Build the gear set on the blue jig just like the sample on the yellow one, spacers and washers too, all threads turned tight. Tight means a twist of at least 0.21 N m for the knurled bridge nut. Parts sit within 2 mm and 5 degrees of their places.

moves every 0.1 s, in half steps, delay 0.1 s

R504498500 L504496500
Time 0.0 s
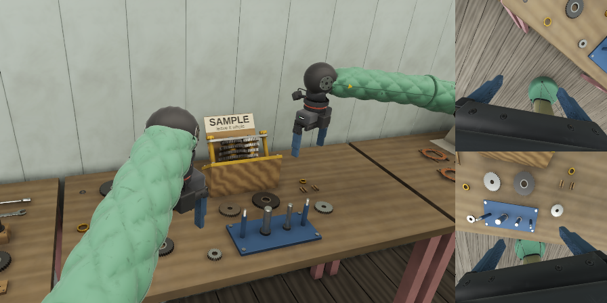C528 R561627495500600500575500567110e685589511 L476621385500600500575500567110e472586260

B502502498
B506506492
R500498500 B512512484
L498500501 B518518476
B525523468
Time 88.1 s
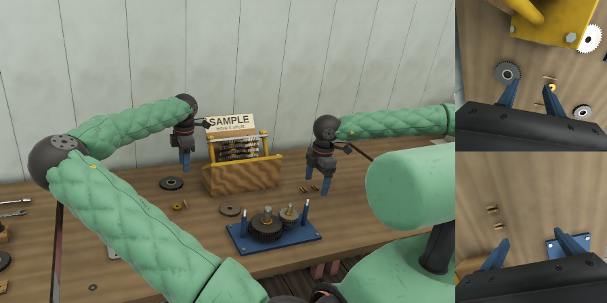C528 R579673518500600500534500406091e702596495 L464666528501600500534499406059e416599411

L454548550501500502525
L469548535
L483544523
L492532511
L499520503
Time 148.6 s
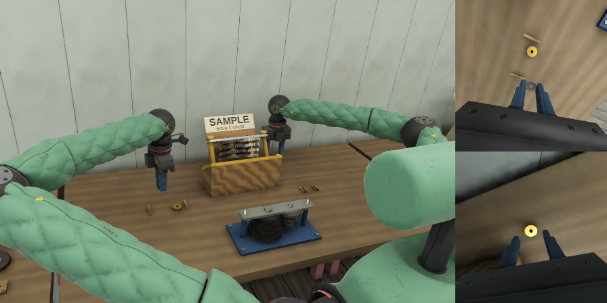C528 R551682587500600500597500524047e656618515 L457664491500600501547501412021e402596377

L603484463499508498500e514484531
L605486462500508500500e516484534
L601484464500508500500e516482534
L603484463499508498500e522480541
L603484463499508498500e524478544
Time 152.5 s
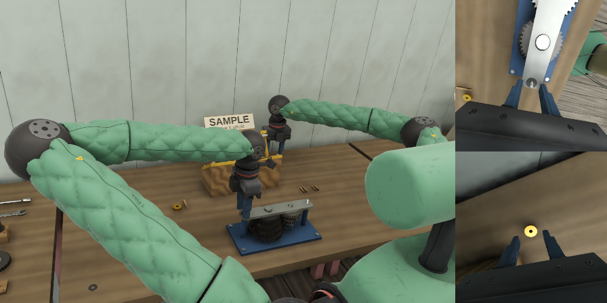C528 R551683587500600500597500524047e656618516 L514666468500600500534500406034e414584397

L415486450
L408494447
L405502446498500501505e452552401
L404504447e455554395
L408506447e464556399
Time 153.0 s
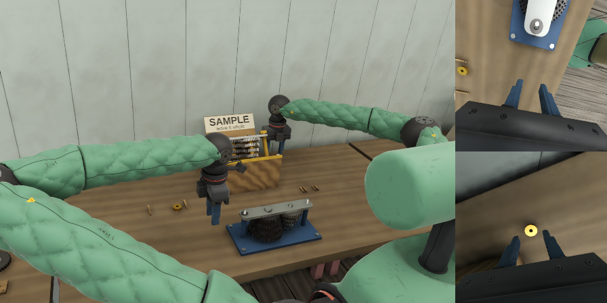C528 R551682587500600500597500524047e656618515 L488665454501600500534500406039e399595365

L405508446e468564397
L406510448e476562400
L408512447e481566401
L407514445e486574401
L408512447e493570406
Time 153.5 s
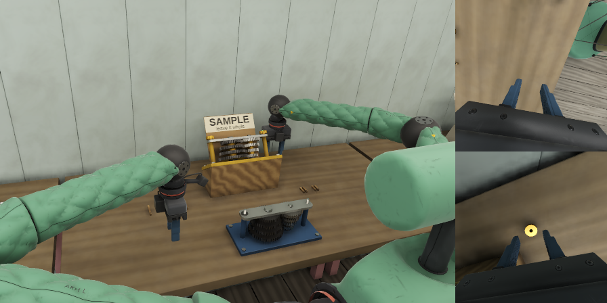C528 R551682587500600500597500524047e656618516 L463669440501600500534500406039e392614335

L406514448e499566405
L406516448
L409518449
L409520449
L412522450
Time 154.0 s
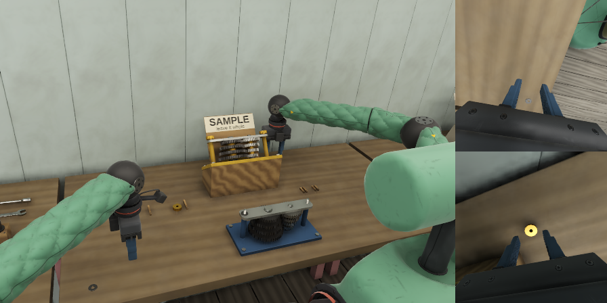C528 R551682587500600500597500524047e656618516 L437674427501600500534500406039e394635309

L419522455
L432524462
L448522471
L465520480
L483516489
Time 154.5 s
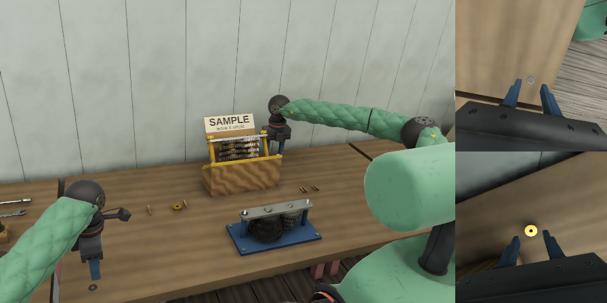C528 R551682587500600500597500524047e656618516 L421680418500600500534500406039e398645296

L493510495
hold
hold
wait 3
L504496500
hold
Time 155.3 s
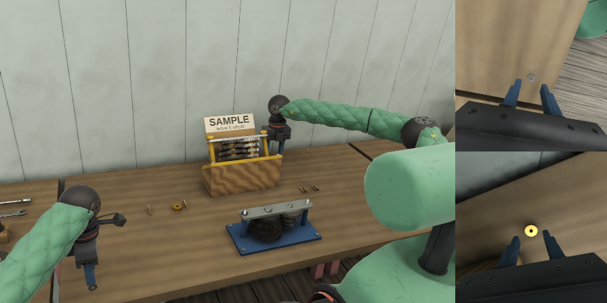C528 R551682587500600500597500524047e656618516 L419683417500600500534500406039e399647294

hold
hold
L504506498
L504518498
L502528499
L502532499
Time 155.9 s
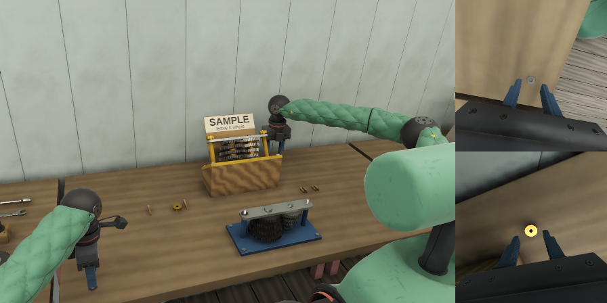C528 R551682587500600500597500524047e656618516 L420687417500600500534500406039e399647294

L502528499
L504522498
L502514499
L502508499
L502502499
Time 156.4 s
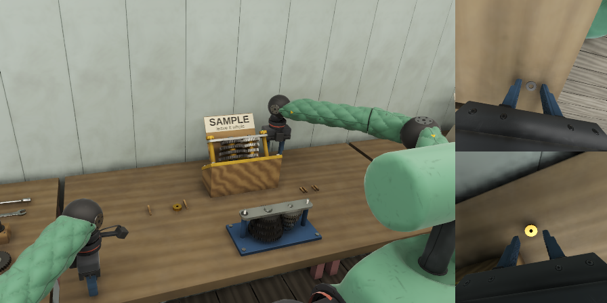C528 R551682587500600500597500524047e656618516 L420693417500600500534500406039e400647293

hold
hold
L504500498500500500461
hold
hold
hold
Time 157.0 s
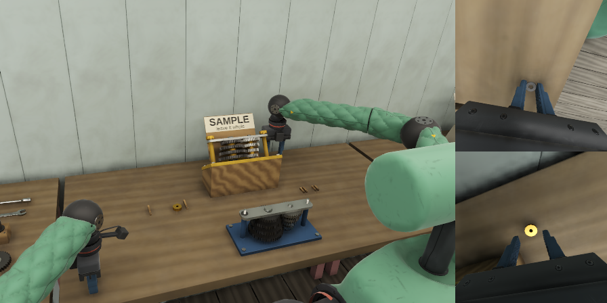C528 R551682587500600500597500524047e656618516 L420693417500600500534500406020e400647293

L504490500
L508474502
L526454511
L551440523
L574438533
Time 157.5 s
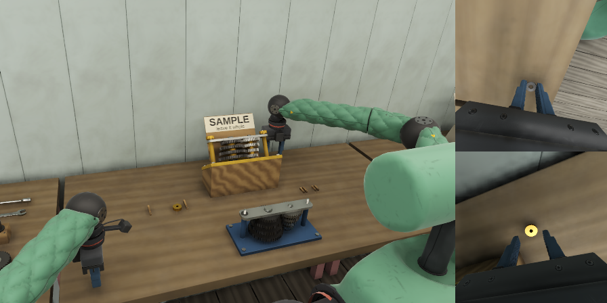C528 R551682587500600500597500524047e656618516 L425685420500600500534500406020e398644297

L584446539
L591454542
L594458545e478428591
L595464542e484428597
L596464544e488424600
